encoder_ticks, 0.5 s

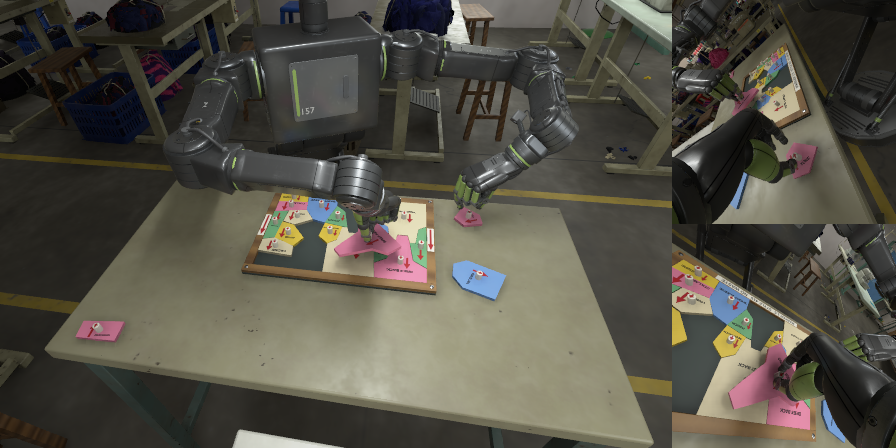R joints 88 17 -86 74 -57 88 94, 439 1 71, 3 1 -100, -80 60 -2, 1, tips 15 36 125, 16 58 126, 7 44 65, -10 42 58, -21 41 52. L joints 80 67 -82 100 124 -77 -75, 400 257 49, 0 -5 -100, 23 97 -4, 14, tips 15 -26 125, 15 -68 126, 7 -43 74, -10 -40 66, -21 -40 59. Torso joints 306. Base. Camera 950 -190 608, -71 17 -69, 26 96 -3
3055,2237,1065,2895,1402,3049,3119,1,15,36,125,16,58,126,7,44,65,-10,42,58,-21,41,52,2961,2813,1119,3190,3457,1169,1193,14,15,-26,125,15,-68,126,7,-43,74,-10,-40,66,-21,-40,59,306,0,0,2048

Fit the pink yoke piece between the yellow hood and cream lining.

3052,2157,1057,3053,1397,3166,2950,0,16,43,123,17,51,124,7,44,65,-10,42,57,-21,41,52,2960,2810,1119,3181,3456,1154,1182,14,15,-27,125,15,-68,126,7,-44,73,-10,-40,65,-21,-40,59,306,0,0,2048
